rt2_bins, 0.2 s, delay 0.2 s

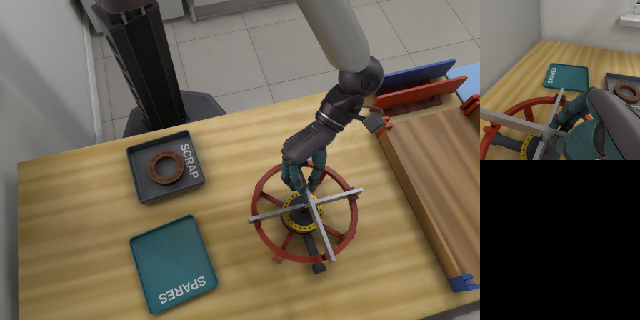R 676 10 145, 50 -22 -84, -40 -92 1, 2, tips 15 38 125, 24 55 126, 6 55 125, -10 42 56, -22 41 51. Camera 783 -243 807, -33 25 -91, 61 79 0

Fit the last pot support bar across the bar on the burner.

0 128 128 119 127 127 128 255 128 128 128 128 128 128 128 128 128 128 128 128 128 128 128
